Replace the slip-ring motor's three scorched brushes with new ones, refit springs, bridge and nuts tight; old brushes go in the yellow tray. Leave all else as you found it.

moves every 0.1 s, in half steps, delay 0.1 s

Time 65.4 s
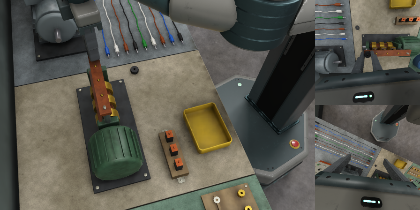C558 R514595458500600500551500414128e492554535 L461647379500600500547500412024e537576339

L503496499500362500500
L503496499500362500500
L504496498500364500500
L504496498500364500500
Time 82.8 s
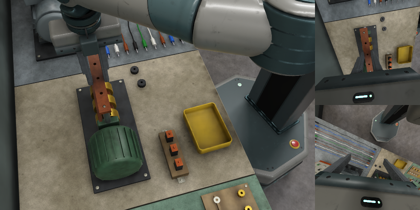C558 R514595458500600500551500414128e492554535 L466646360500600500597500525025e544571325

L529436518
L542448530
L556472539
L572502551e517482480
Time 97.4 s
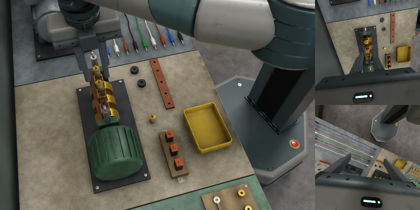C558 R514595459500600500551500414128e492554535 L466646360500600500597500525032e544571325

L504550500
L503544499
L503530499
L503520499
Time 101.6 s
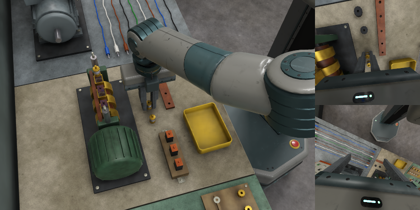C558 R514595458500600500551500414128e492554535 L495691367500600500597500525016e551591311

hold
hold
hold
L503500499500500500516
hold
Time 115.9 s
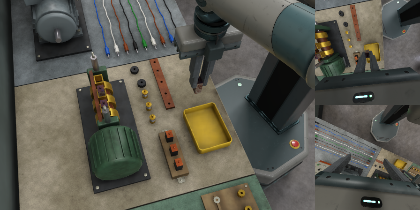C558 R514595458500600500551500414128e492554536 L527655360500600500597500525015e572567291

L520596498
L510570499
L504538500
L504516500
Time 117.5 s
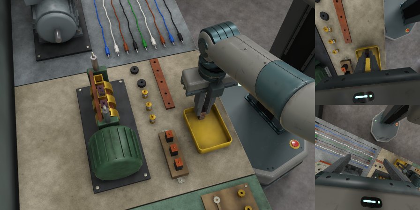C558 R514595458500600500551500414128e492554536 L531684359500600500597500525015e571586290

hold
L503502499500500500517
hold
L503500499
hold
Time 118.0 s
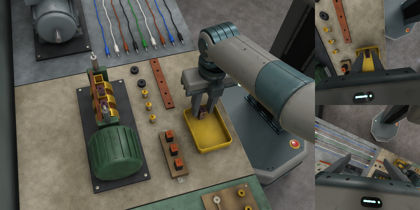C558 R514595458500600500551500414128e492554536 L531684359500600500597500525032e571587290

L503494499
L503484499e499486502
L503472499e499474502
L501454498
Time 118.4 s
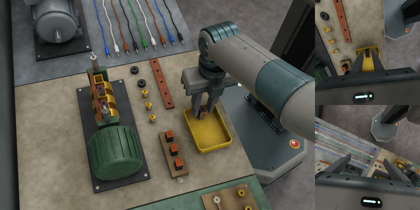C558 R514595458500600500551500414128e492554536 L531683359500600500597500525032e571586290

L496444495
L479450480
L459466463500500500503
L437482445
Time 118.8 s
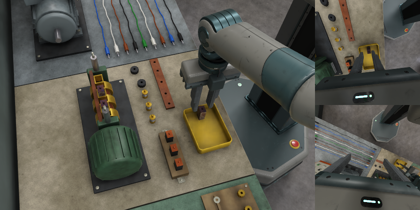C558 R514595459500600500551500414128e492554536 L529674357500600500597500525033e572580290

L424490433
L419496430
L424500433
L441502448e491506506
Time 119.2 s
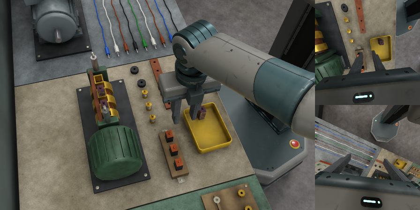C558 R514595458500600500551500414128e492554536 L516673346501600500597499525035e573579289

L461504464e491504506
L481502481
hold
hold
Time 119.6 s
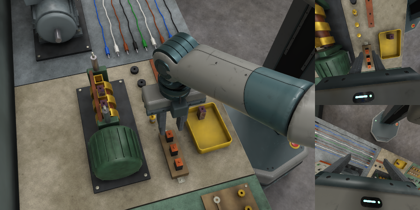C558 R514595458500600500551500414128e492554536 L509674340500600500597500525035e572580290

hold
L502514501500500500497
L502528501
L502542501
L502548501
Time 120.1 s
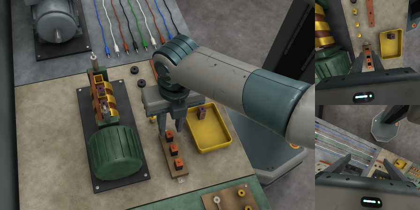C558 R514595459500600500551500414128e492554536 L508677340501600500597500525032e571582290

L503540499
L503526499
hold
hold
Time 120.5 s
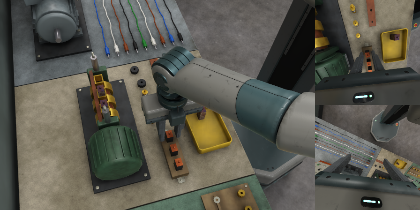C558 R514595458500600500551500414128e492554536 L508683340501600500597499525032e571586291

hold
L503498499500500500491
hold
hold
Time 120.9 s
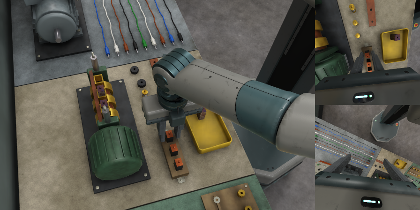C558 R514595458500600500551500414128e492554536 L509684340501600500597499525022e570586291

hold
L502498501499500502477
hold
hold
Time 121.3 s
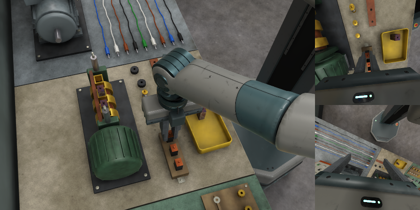C558 R514595458500600500551500414128e492554536 L508684341500600499597500525015e570586291

hold
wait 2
L503484499
L503466499
L500438500
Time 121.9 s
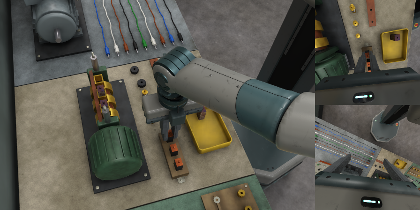C558 R514595458500600500551500414128e492554536 L508681341500600499597500525015e571585291

L496416502
L487394511e494436510
L471382520
L454384533
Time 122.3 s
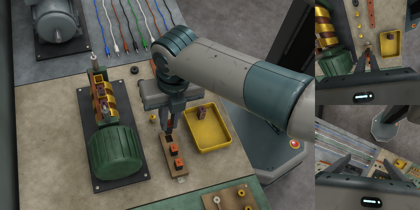C558 R514595458500600500551500414128e492554536 L506665342500600499597500525015e570575292

L438394544
L421412553
L410428560
L401446566
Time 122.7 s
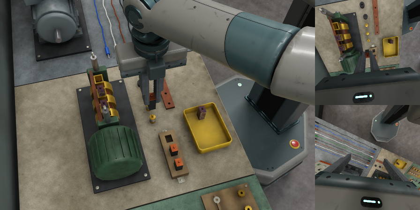C558 R514595458500600500551500414128e492554536 L495650349501600499597500525015e564568298

L396460570
L394474571
L395486572501500503500
L408502563
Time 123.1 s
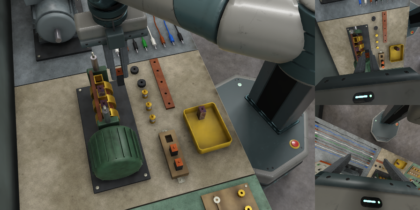C558 R514595459500600500551500414128e492554536 L476643362501600499597499525015e550567315

L425518550
L454532530
L478538513
L495528501
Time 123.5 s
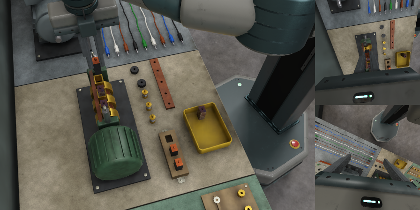C558 R514595459500600500551500414128e492554535 L463648370501600500597500525015e540572332

hold
hold
L504500500
hold
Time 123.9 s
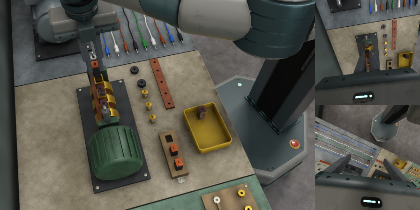C558 R514595458500600500551500414128e492554535 L463650370500600500597500525015e540573332

hold
L504508498
L505518499
L505524499e497510505
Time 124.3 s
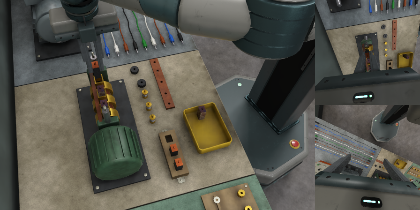C558 R514595458500600500551500414128e492554535 L463651370500600500597500525015e539574332

L504524500
L503528499
L503536499
L503534499
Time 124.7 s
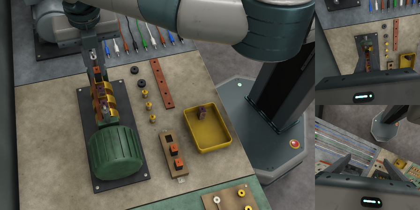C558 R514595459500600500551500414128e492554535 L463657370500600500597500525015e539576332

L503526499
hold
L504504500
hold
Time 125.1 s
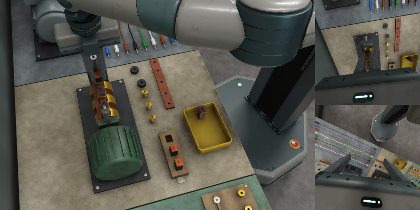C558 R514595458500600500551500414128e492554535 L463660370500600500597500525015e539578333

hold
L504504500501500498517
hold
L503502499500500500500
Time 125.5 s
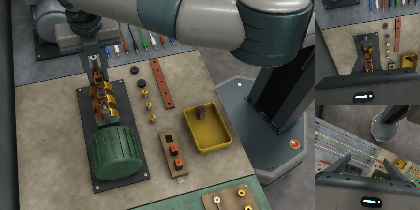C558 R514595458500600500551500414128e492554535 L463660370500600500597500525032e539578333

hold
L503492499
L504482500
L504466498
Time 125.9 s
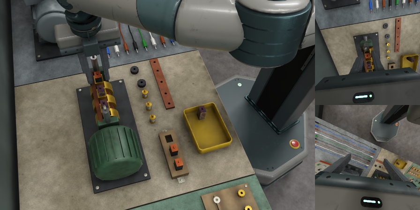C558 R514595459500600500551500414128e492554535 L463660370500600500597500525032e539579333

L505446496
L506436487500500500503
L511446470
L517468449500500500503
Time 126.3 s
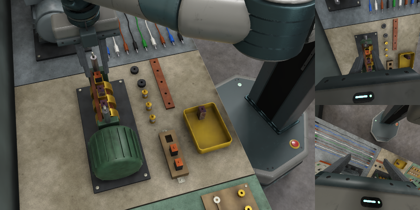C558 R514595459500600500551500414128e492554535 L464650368500600499597500525035e540573331

L517490445
L516502451
L510504471
hold
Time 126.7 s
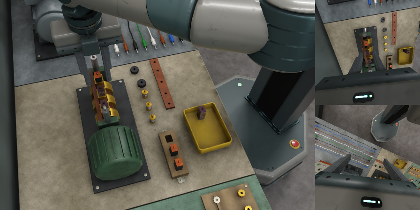C558 R514595458500600500551500414128e492554535 L466650360500600500597500525036e543572325

hold
L503498499
hold
hold
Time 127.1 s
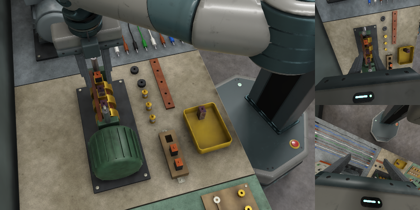C558 R514595459500600500551500414128e492554536 L466650360500600499597500525036e543572325

hold
L504498498
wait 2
L504512500500500500496
L504526500
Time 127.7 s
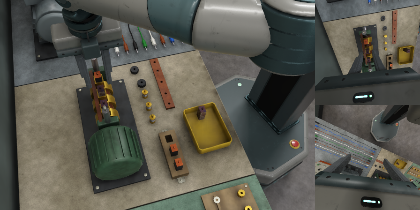C558 R514595459500600500551500414128e492554536 L466650359500600499597500525036e543573324

L504542500
L503546499
L503538499
L503524499
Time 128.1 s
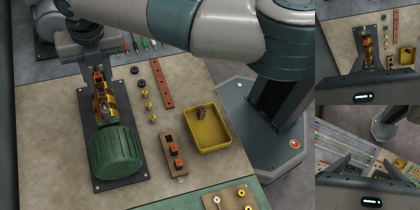C558 R514595458500600500551500414128e492554536 L466656359500600499597500525032e543576325

hold
hold
hold
L503498499500500500491
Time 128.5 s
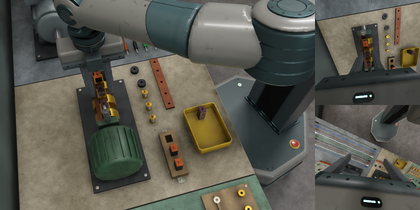C558 R514595459500600500551500414128e492554536 L466660360500600499597500525032e543578325

hold
hold
hold
L503498499502500501477
hold
